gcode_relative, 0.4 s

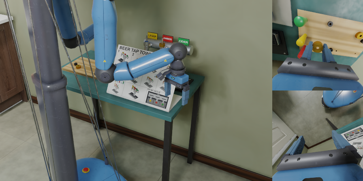R 290 -401 236, 1 -1 -100, 0 100 -1, 94. L 445 367 139, 5 2 -100, -34 94 0, 35. Base. Camera -616 -1202 969, 55 66 -50, 76 -64 -1

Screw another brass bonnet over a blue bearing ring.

T2 G91 G1 X46.7 Y-62.9 Z67.8 A1.0 B-2.0 C0.1 S0.2
